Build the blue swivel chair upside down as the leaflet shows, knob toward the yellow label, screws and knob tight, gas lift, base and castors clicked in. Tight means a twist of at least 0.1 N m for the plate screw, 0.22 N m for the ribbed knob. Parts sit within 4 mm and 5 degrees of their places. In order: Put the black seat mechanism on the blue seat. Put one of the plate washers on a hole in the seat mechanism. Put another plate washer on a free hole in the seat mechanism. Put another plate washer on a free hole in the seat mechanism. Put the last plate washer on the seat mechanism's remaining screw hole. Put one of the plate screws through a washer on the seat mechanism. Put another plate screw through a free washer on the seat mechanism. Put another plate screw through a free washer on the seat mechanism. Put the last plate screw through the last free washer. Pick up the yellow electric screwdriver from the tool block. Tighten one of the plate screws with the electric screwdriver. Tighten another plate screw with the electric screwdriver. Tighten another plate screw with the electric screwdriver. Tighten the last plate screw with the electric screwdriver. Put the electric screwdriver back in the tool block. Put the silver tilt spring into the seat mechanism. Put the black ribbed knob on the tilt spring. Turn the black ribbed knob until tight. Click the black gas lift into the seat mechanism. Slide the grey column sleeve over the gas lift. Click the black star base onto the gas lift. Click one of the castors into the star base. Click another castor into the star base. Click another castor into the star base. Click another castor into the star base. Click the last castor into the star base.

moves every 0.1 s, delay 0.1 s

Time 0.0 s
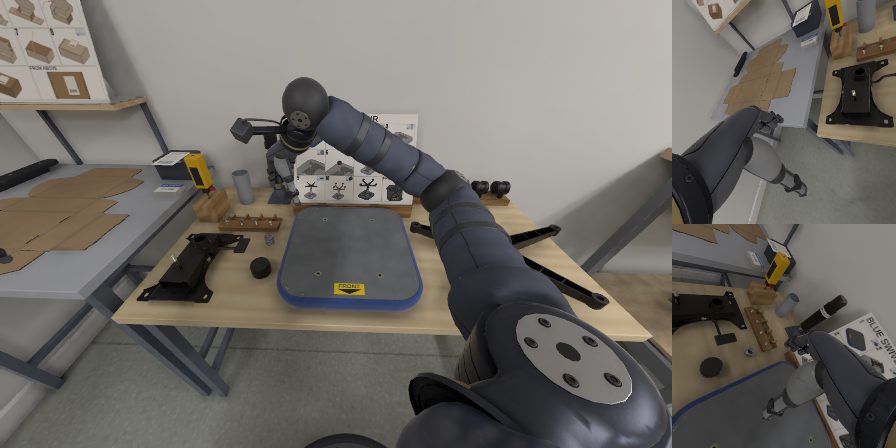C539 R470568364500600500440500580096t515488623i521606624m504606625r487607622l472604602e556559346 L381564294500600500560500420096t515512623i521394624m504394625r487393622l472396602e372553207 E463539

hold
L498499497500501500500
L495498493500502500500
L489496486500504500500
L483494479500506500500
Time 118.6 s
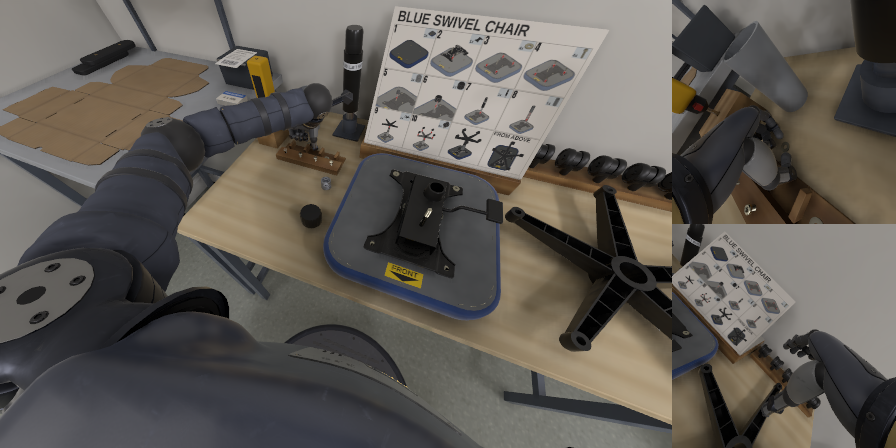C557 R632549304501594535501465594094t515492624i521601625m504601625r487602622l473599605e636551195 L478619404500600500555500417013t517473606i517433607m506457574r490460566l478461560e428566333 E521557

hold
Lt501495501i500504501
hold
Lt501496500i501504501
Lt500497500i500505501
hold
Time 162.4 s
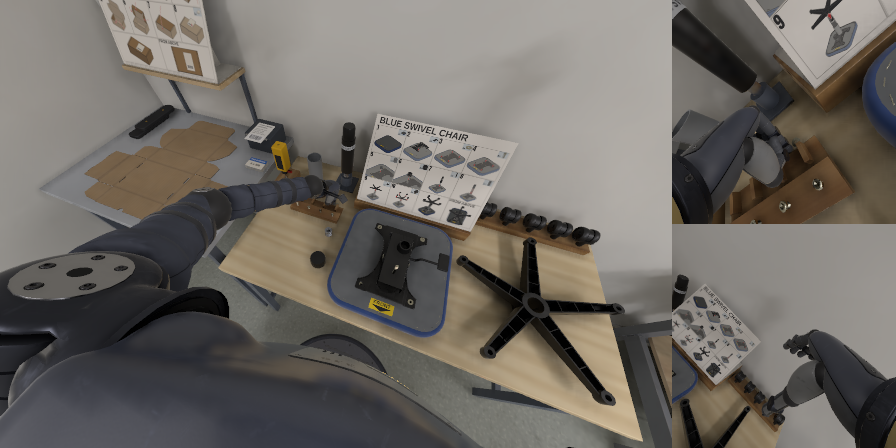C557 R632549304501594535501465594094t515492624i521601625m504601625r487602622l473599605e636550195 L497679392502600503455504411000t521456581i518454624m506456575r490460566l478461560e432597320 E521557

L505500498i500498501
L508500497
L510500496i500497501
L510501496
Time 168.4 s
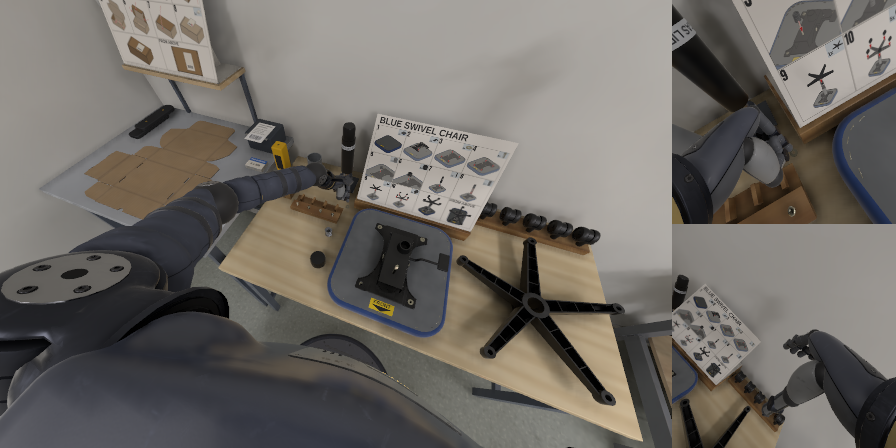C557 R632549304501594535501465594094t515492624i521601625m504601625r487602622l473599605e636550195 L511671389524596483455495411000t521456581i518453624m506456575r490460566l478461560e436595323 E521557

L500486500
L500487500
L500490500
L500494500
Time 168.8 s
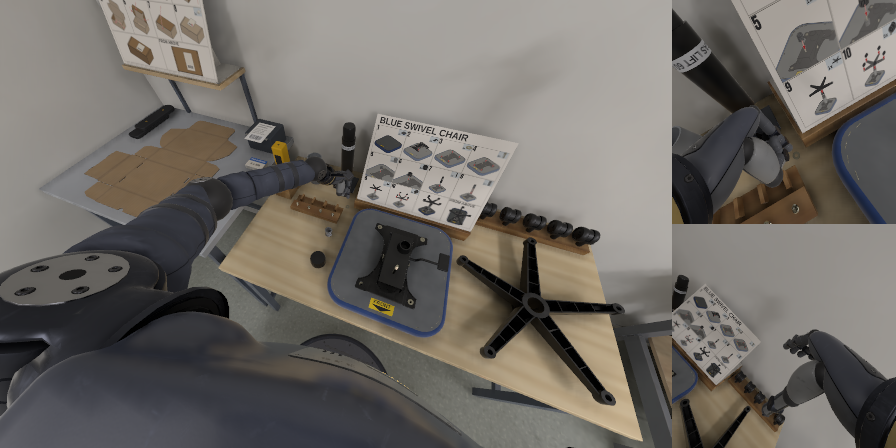C557 R632549304501594535501465594094t515492624i521601625m504601625r487602622l473599605e636550195 L511665389524596483455495411000t521456581i518453624m506456575r490460566l478461560e433593323 E521557

hold
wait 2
Lt500500502i499496501
Lt500501515i498482504
Lt497518537i497462504
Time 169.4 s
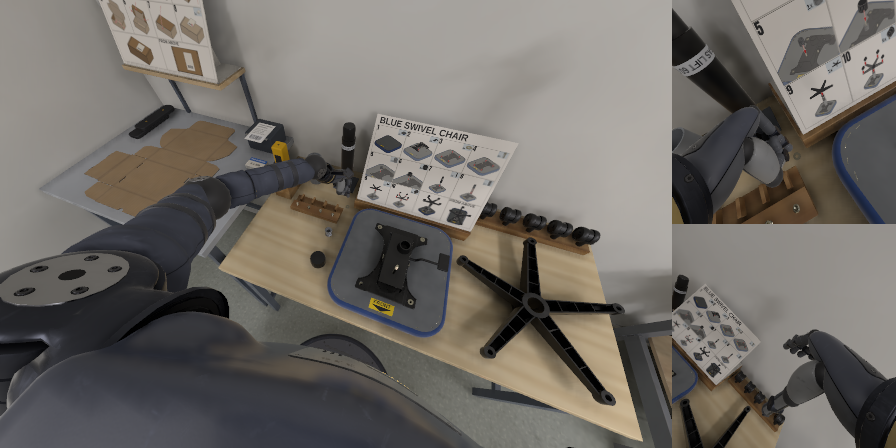C557 R632549304501594535501465594094t515492624i521601625m504601625r487602622l473599605e636550195 L511664389524596483455495411000t521456581i517452624m506456575r490460566l478461560e433592323 E521557

Lt495546540i498451500l501500500
Lt495550525i500459495
Lt497538506
Lt499517498
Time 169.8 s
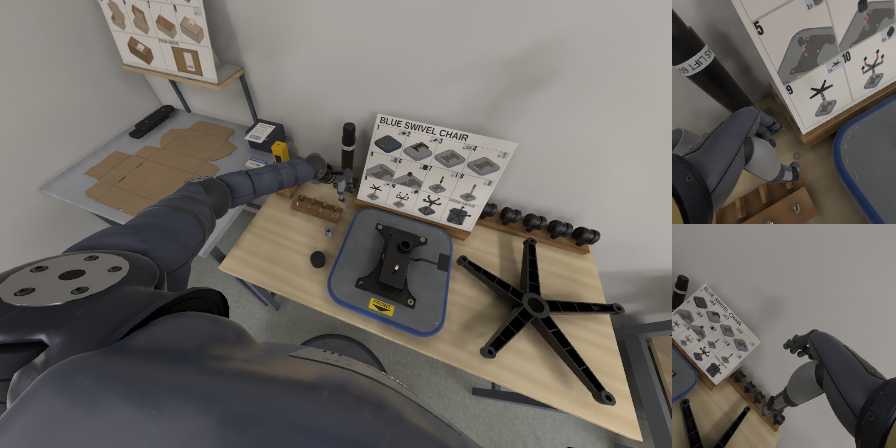C557 R632549304501594535501465594094t515492624i521601625m504601625r487602622l473599605e636550195 L511664389524596483455495411049t516494625i515405627m506456575r490460566l478461560e433592323 E521557

Lt500507498
hold
hold
Lt500489501i500506500
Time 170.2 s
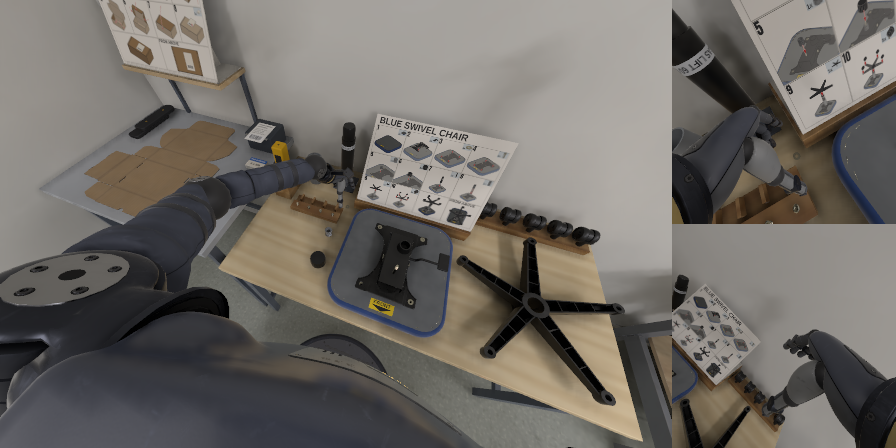C557 R632549304501594535501465594094t515492624i521601625m504601625r487602622l473599605e636550195 L511664389524596483455495411069t515512623i515399625m506456575r490460566l478461560e433592323 E521557

L500501500501500501500t500484500i500511500
L500501500501500502500t500484496i500511499
L501502499501500502500t500487489i500511490
L501502500502500502500t500488484i500513482
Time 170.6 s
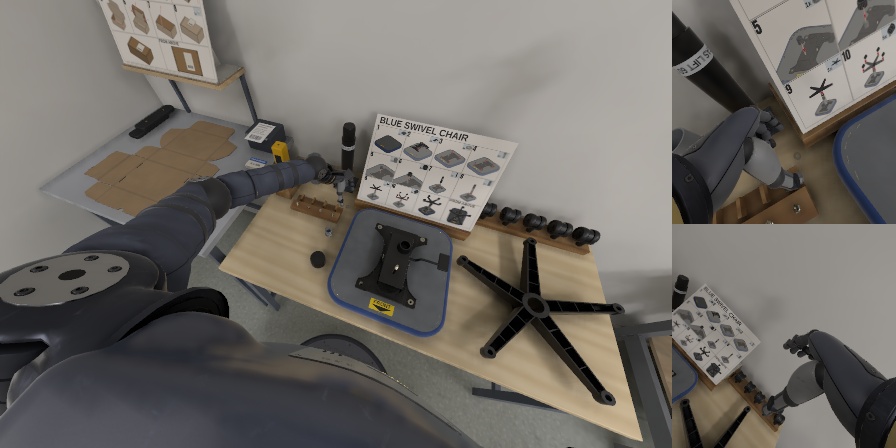C557 R632549304501594535501465594094t515492624i521601625m504601625r487602622l473599605e636550195 L511664389522596484455495411048t516497623i515409625m506456575r490460566l478461560e433592324 E521557

L501504500503500503500t501488488i501510485
L501504500503500504500t501487493i501509492
L501505499503500504500t501490498i501510499
L501505499504500505500t500496499i500505500
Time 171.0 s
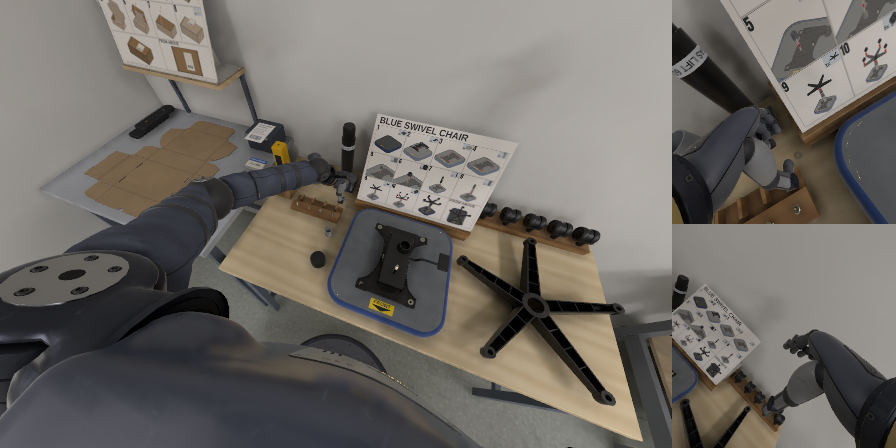C557 R632549304501594535501465594094t515492624i521601625m504601625r487602622l473599605e636550195 L511666389518597487455496411025t517481607i516424608m506456575r490460566l478461560e434593324 E521557

L500507499504500506500i501505500
L501508500504500506500
L501509500504500505500
L501508499504500505500t501497500
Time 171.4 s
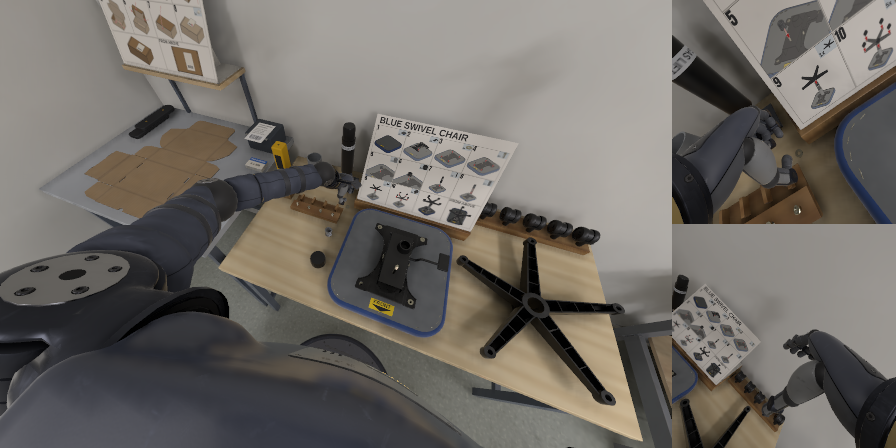C557 R632549304501594535501465594094t515492624i521601625m504601625r487602622l473599605e636550195 L511669389510599493455498410017t517476607i517432608m506456575r490460566l478461560e436594323 E521557

L500508500503500504500t500499499i500502499m500500499r500500499l500499499
L501507500503500504500t501498500i500501500l500499500
L501507500503500503500t500500499i500502499
L501506499502500503500t500497499i500504499m500500497r500500498l501500498
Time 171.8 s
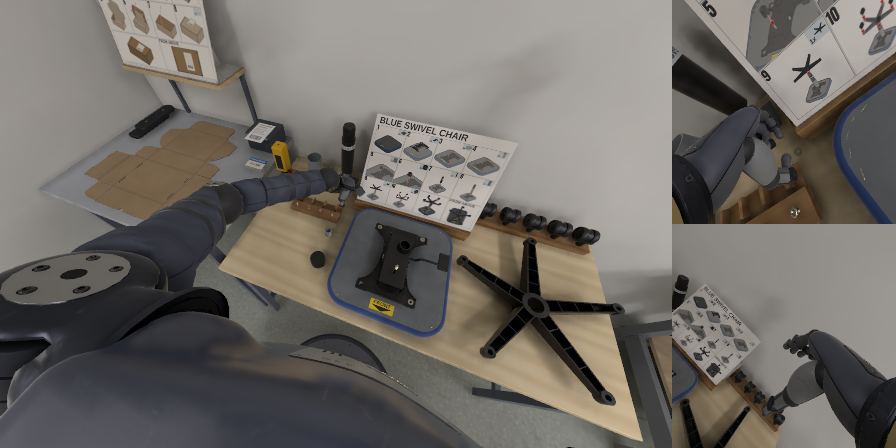C557 R632549304501594535501465594094t515492624i521601625m504601625r487602622l473599605e636550195 L512673389504600497456499410014t517475606i518434607m506457574r490460566l478461559e439596323 E521557

L500506500t500499500i500499500m500500501r500500501l501500500
L500505500501500501500r500500501
L500505500501500501500m500500502
L500504499
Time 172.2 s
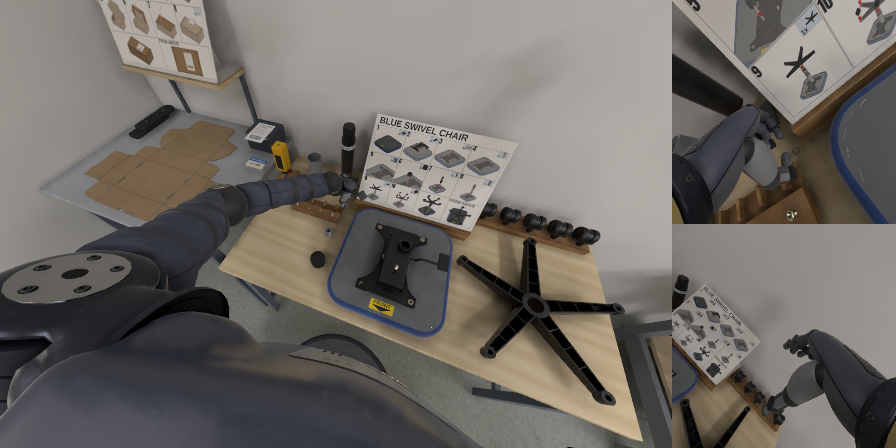C557 R632549304501594535501465594094t515492624i521601625m504601625r487602622l473599605e636550195 L512675389501600500456500410013t517473606i518434607m506457574r490460566l479461559e441597322 E521557

hold
L500501500
hold
hold
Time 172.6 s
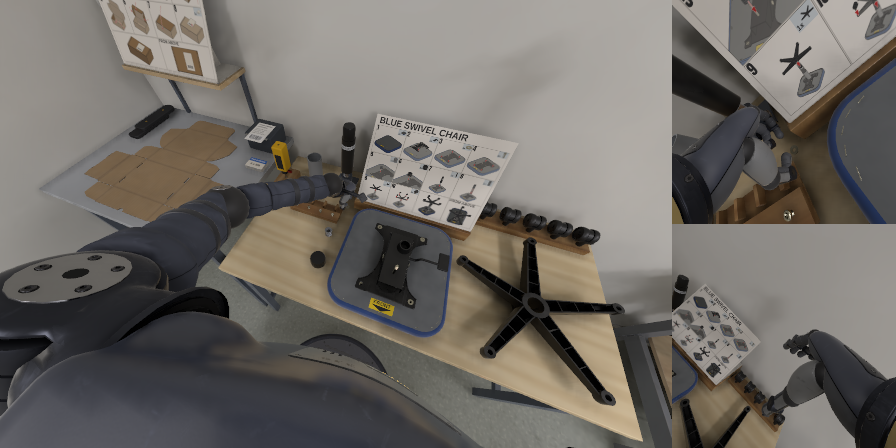C557 R632549304501594535501465594094t515492624i521601625m504601625r487602622l473599605e636550195 L512676389500600500456500410013t517473606i518433607m506457574r490460566l479461559e441597322 E521557

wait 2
L500503500
L500507500
L501512500500501500500
L501514500e508502500
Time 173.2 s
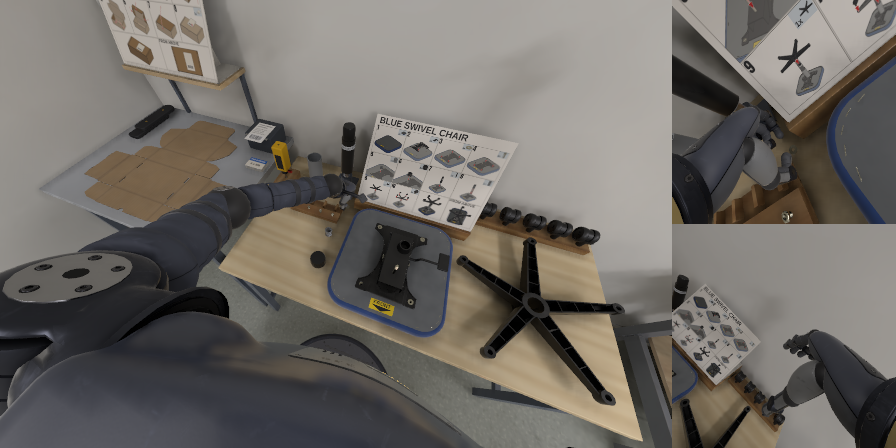C557 R632549304501594535501465594094t515492624i521601625m504601625r487602622l473599605e636550195 L512678389500600500456500410013t517473606i518433607m506457574r490460566l479461559e442598322 E521557

L500513500
L500510501
L500507499
L500504499
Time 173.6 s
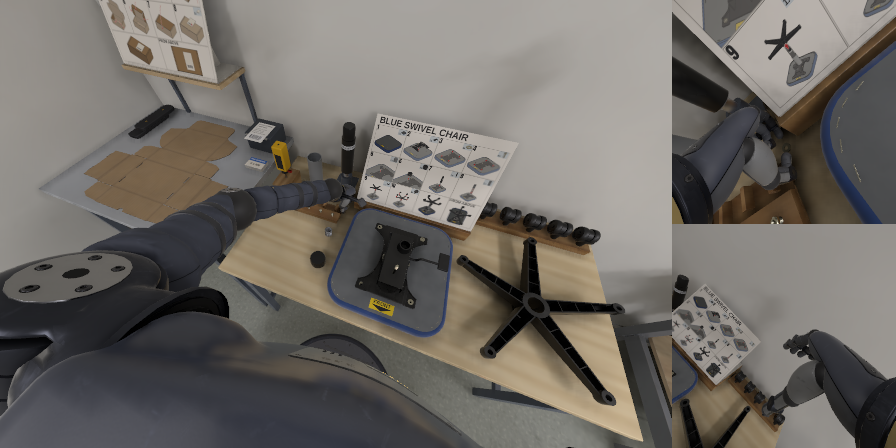C557 R632549304501594535501465594094t515492624i521601625m504601625r487602622l473599605e636550195 L512683389500600500455500411013t517473606i518433607m506457574r490460566l479461559e445599321 E521557

hold
hold
hold
Lt500495501i500504501
hold
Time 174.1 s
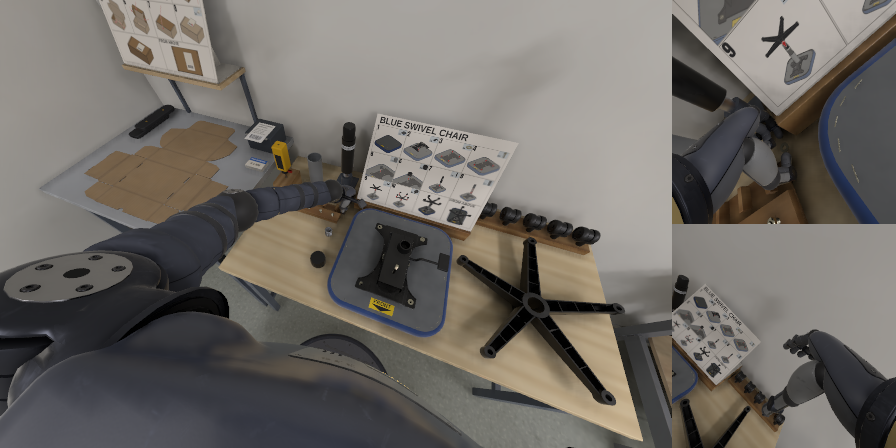C557 R632549304501594535501465594094t515492624i521601625m504601625r487602622l473599605e636550195 L512684389500600500455500411013t517473606i518433607m506457574r490460566l479461559e446599321 E521557

Li500504501
Li500504501
Li500504501
Lt500498500i500505501
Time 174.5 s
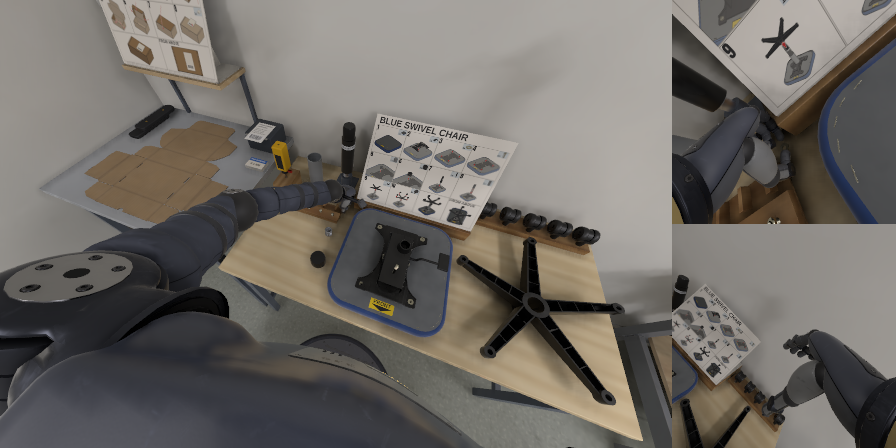C557 R632549304501594535501465594094t515492624i521601625m504601625r487602622l473599605e636550195 L512683389500600500455500411006t517468607i518438608m506457574r490460566l479461559e446599321 E521557

Lt500497500i500505500
Lt500497500i500505500
Lt500501500i500501500
Lt501499498i501503498m500500499r500500499l500500499
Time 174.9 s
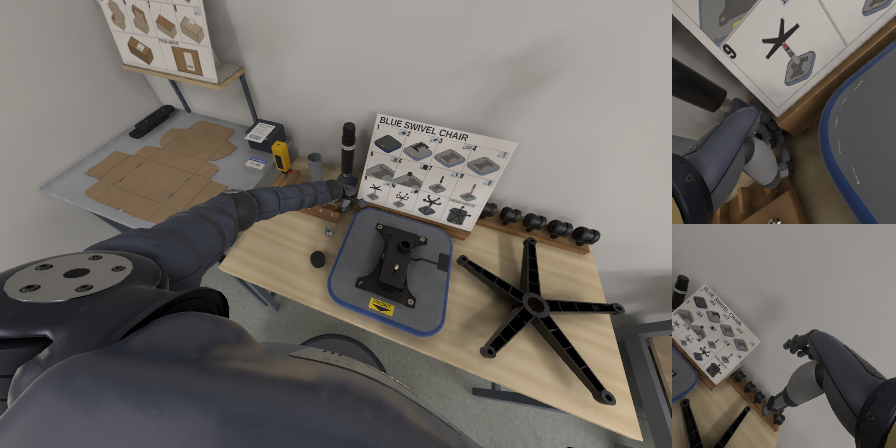C557 R632549304501594535501465594094t515492624i521601625m504601625r487602622l473599605e636550195 L512683389501600500455501411003t517467607i518441608m506457574r490460566l479461559e446599321 E521557

Lt501497498i501504498m500500497r500500497l500500497
hold
Lm500500497r500500497l501500497
Lm500500497r500500497
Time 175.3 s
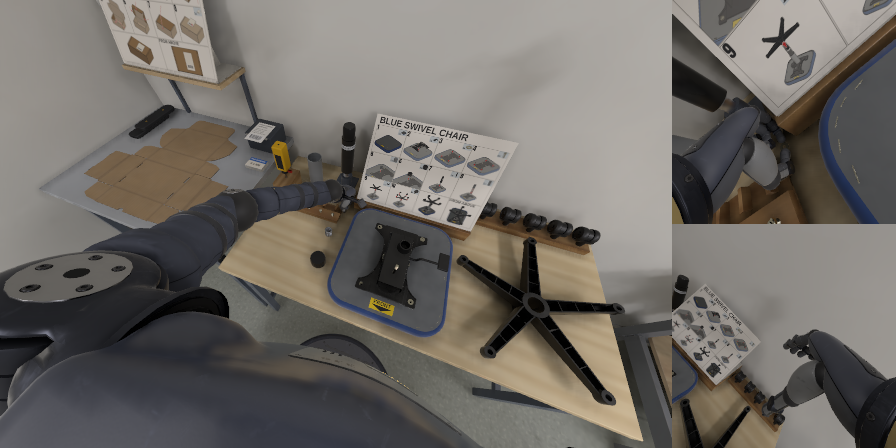C557 R632549304501594535501465594094t515492624i521601625m504601625r487602622l473599605e636550195 L512683389500600500455500411003t518467606i519441607m506457571r490460563l479461557e446599321 E521557

Lm500500497l500499498
Lm500500497r500500497l500500498
hold
Lm500500497r500499498l500499498
L499502499
